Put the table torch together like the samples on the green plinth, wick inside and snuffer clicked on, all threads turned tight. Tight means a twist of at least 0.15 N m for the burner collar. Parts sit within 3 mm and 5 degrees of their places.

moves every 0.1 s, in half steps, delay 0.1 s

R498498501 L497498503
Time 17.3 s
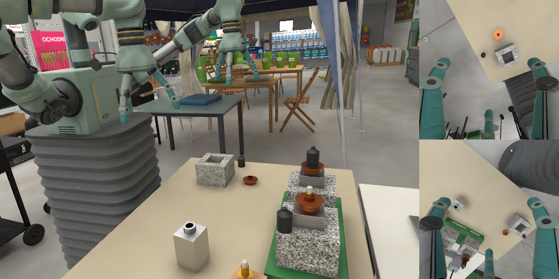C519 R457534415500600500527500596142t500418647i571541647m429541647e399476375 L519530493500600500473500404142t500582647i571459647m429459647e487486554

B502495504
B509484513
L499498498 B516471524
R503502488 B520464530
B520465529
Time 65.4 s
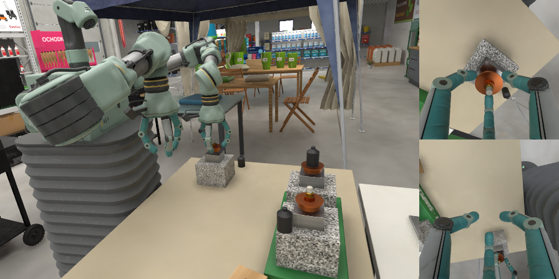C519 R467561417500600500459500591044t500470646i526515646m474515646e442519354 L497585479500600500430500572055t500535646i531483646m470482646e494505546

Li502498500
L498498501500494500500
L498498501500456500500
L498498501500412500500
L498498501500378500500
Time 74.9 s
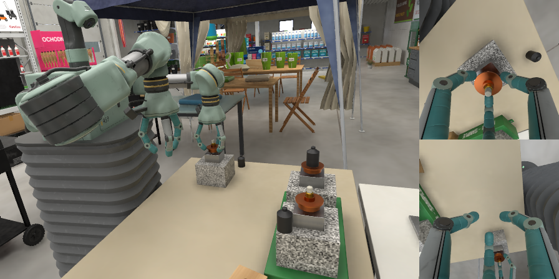C519 R467561417500600500459500591044t500470646i526515646m474515646e442518354 L497585479500600500535500594050t500532647i529483647m471483646e497537548

Lt500494498i493504498m508505498
Lt500488496i486508495m516510494
Lt500484494i481511492m521512492
Lm519511492
L500498502500524500500t500486495
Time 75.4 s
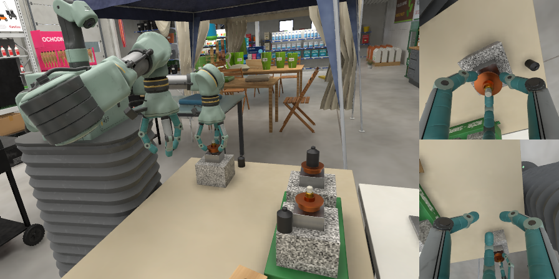C519 R467561417500600500459500591044t500470646i526515646m474515646e442518354 L497586479500600500528500596045t500529646i528484646m473484646e496538548

L500498502500568500500
L500498502500608500500i482510493
L498496501500630500500
L497496503500636500500e501464504
L497498503500638500500
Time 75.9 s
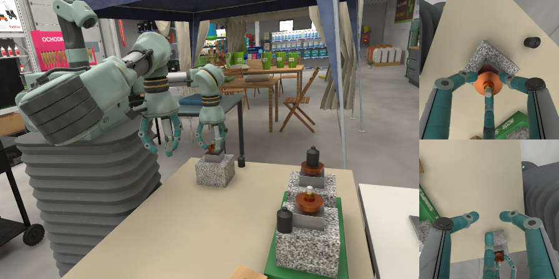C519 R467561417500600500459500591044t500470646i526515646m474515646e442518354 L497586479500600500584500554045t500529646i527484646m473485646e497531549

L497498503500638500500
L497498503500638500500
L497498503498638500500
L497498503498640500500
L497498503500640500500i484511493m520509492
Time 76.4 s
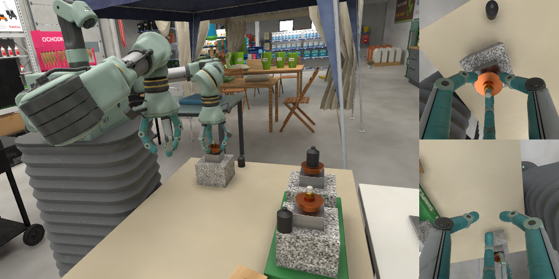C519 R467561417500600500459500591044t500470646i526515646m474515646e442518354 L497586479500600500590500457045t500529646i526484646m472485646e496524549

L497498503500638500500
L497498503500638500500
L499498504500638500500
L499498504500640500500
L499498504500638500500
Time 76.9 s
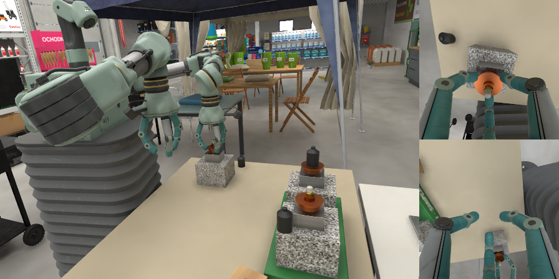C519 R467561417500600500459500591044t500470646i526515646m474515646e442518354 L497586479500600500510500400045t500529646i527484646m473485646e496516548

L499498504500624500500
L499498504500600500500
L499498504500578500500
L499498504500566500500
L499496504500560500500
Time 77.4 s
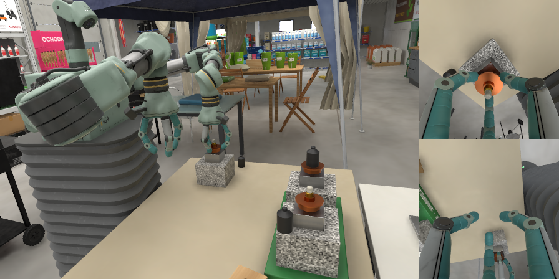C519 R467561417500600500459500591044t500470646i526515646m474515646e442518354 L497586479500600500440500420045t500530646i527485646m473485646e495512548

L499498504500560500500
L499498504500560500500
L500498502500560500500
L500496502500560500500
L498496501500560500500
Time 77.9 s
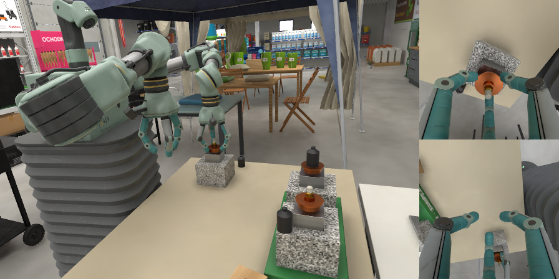C519 R467561417500600500459500591044t500470646i526515646m474515646e442518354 L497586479500600500411500454045t500530646i527485646m473485646e495510547

L497498503500560500500
L497498503500558500500
L497498503500558500500
L497496503500560500500
L499496504500560500500
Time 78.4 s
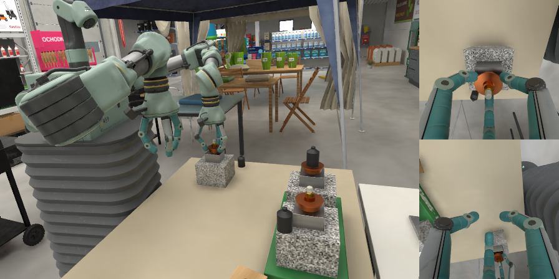C519 R467561417500600500459500591044t500470646i526515646m474515646e442518354 L497586479500600500400500496045t500530646i527484646m473485646e494508547

L499496504500560500500
L500498502500560500500i485513493m519507493
L500498502500560500500
L499498504500554500500i486516493m519505493
L499498504500492500500
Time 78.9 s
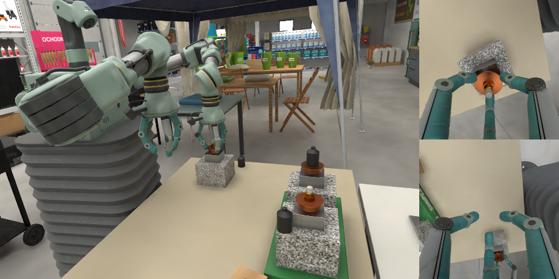C519 R466561417500600500459500591044t500470646i526515646m474515646e442518354 L497586479500600500407500538044t500530646i526482646m474487645e494506546

hold
Lt500485494i486517492m518504493
hold
Li483514492m515506494
Lt500488496i487511495m511505496
